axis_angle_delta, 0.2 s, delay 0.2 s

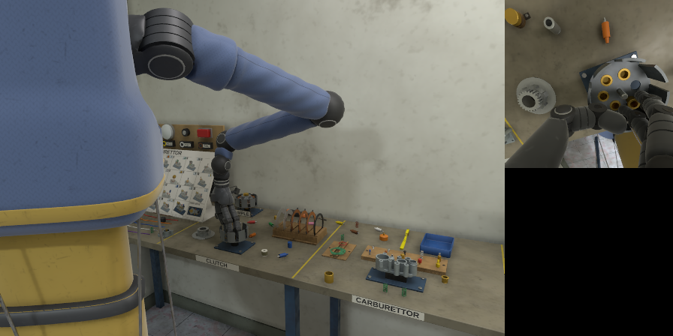R 548 -334 69, 2 3 -100, -86 -50 -3, 24, tips 0 32 125, 15 90 177, -15 66 178. Base. Camera -858 -369 632, 97 -7 -22, -8 -100 -4

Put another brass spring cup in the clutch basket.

position: 0.0 -0.1 -0.1; rotation: 0.06 -1.00 -0.07 0.1; gripper: 1.8; thumb: 0.0 0.0 -0.4; index: 0.0 -1.7 0.4; middle: 0.0 0.4 -0.1
base: 0.0 0.0 0.0
